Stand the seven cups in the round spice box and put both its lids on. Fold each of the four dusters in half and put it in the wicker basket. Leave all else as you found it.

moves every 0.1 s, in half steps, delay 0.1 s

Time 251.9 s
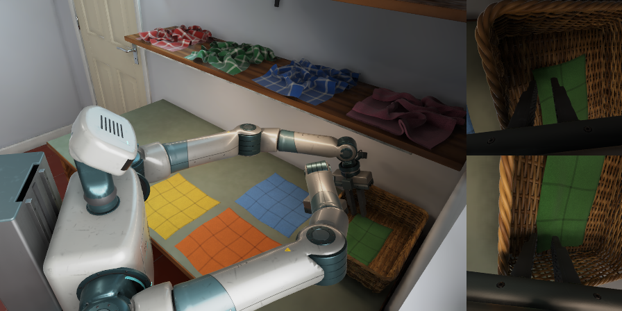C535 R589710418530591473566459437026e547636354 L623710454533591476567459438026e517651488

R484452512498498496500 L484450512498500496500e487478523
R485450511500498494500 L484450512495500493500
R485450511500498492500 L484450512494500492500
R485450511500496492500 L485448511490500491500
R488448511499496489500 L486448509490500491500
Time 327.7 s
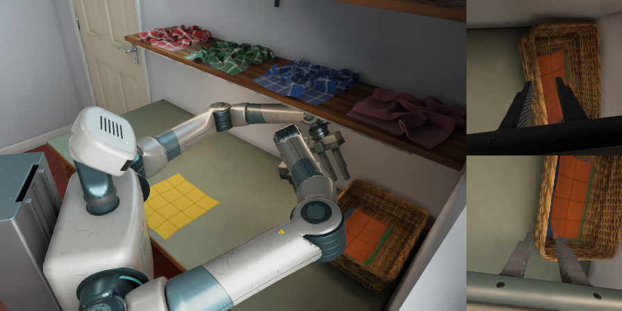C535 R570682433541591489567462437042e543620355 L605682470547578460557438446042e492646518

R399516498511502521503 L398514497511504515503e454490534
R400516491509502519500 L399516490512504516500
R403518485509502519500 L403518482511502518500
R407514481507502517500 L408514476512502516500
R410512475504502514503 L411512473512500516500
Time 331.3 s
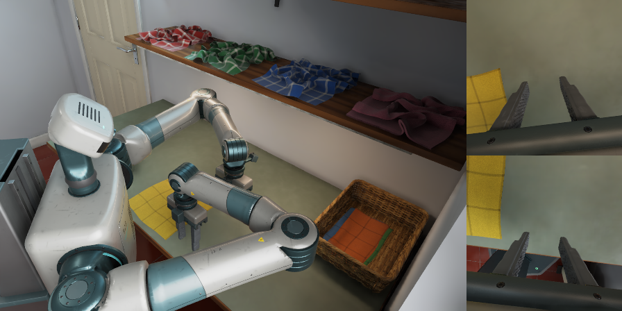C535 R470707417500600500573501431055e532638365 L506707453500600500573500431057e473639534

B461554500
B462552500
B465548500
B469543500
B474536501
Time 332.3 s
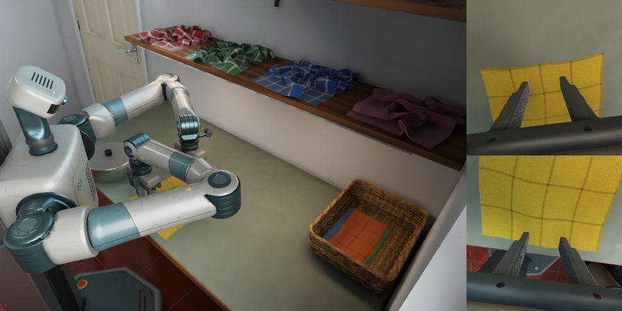C535 R431707455500600500573500431055e495638399 L466707490500600500573500431057e437639568

hold
hold
hold
hold
hold
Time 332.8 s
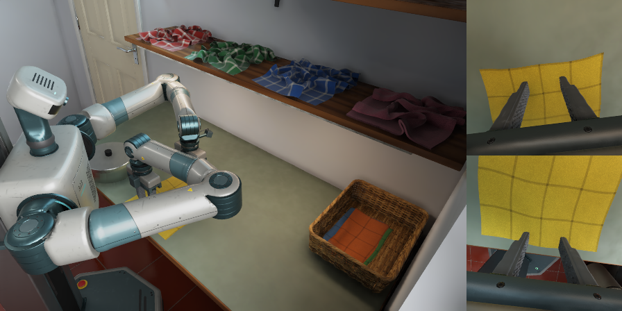C535 R431707454500600500573500431055e495638400 L466707490500600500573500431057e436639569

R499502499 L499502499
R499508499 L499506499
R497514500 L497514500
R497518500 L497518500
R497520500 L497522500
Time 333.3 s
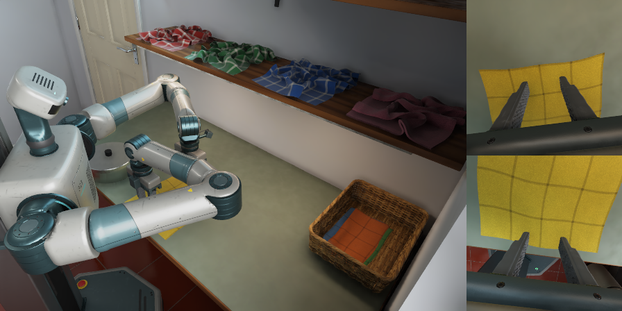C535 R431708454500600500573500431055e495639400 L466708490500600500573500431057e436640569

R497522500 L497522500
R497524500 L497522500
R497524500 L497522500
R497520500 L499520499
R499518499 L499518499
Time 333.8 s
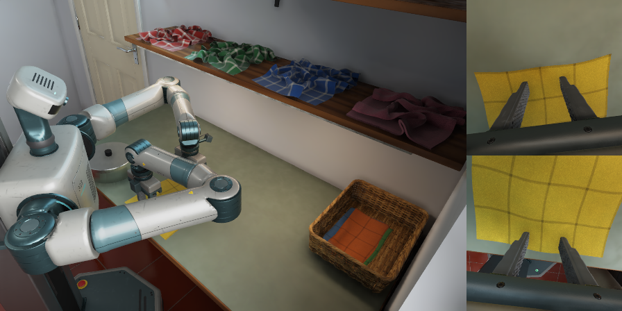C535 R431713455500600500573500431055e495642401 L466713490500600500573500431057e436643569

R499514499 L499512499
R499510499 L499508499
L499504499
hold
hold
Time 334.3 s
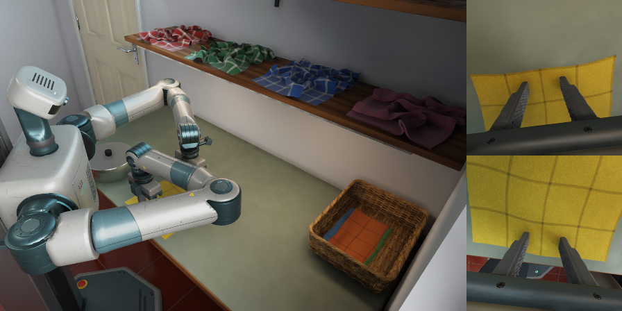C535 R430716455500600500573500431055e495645401 L466716491500600500573500431057e436645569

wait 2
R499500499 L497500497
R499502499 L497502497
R499504499 L497504497
R499506499 L499506499
R499506499 L499506499500500500497
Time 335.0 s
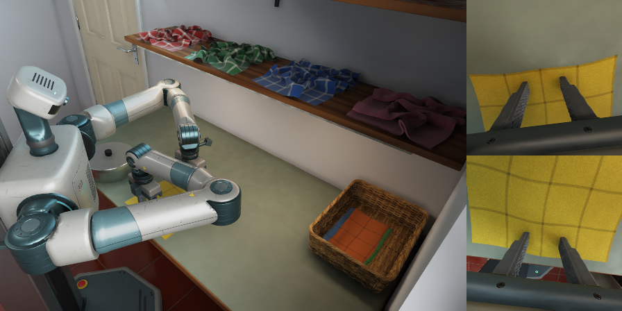C535 R430717455500600500573500431055e495645401 L466717491500600500573500431056e436645569

hold
hold
R499504499500500500494 L499504499500500500495
hold
hold
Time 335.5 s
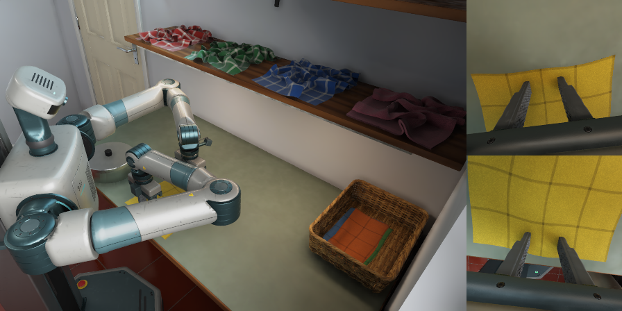C535 R430717455500600500573500431049e495645401 L466717491500600500573500431050e436646569

hold
R500502497500500500494 L499502499500500500493
hold
R500502497500500500493 L499502499500500500494
R499504499
R499504499501500499494 L500504497500500500493
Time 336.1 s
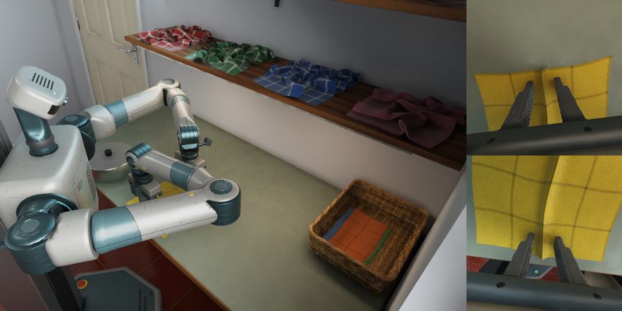C535 R430717455500600500573500431037e495645401 L466717491500600500573500431037e436646569

hold
R500502497500500500493 L499504499500500500494
L499502499
R500504497500502500493 L499502499500500500493
L499504499
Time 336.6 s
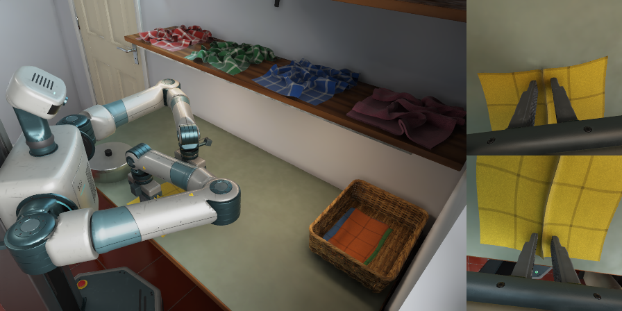C535 R430717455500600500573500432025e495645401 L466717491500600500573500431025e436646569

R499504499500500500494 L499504499500500500493
hold
R499502499500500500495 L499502499500500500496
hold
R500504497501500499497 L499504499500500500497
